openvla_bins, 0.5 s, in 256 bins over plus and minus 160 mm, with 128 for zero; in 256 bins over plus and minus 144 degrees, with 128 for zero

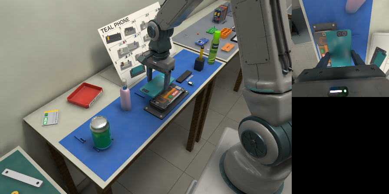R 47 -56 891, 0 75 66, -78 -42 47, 69. Base. Camera 1359, 0 -75 -67

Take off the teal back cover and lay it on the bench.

98 134 166 128 128 128 137 128 128 128
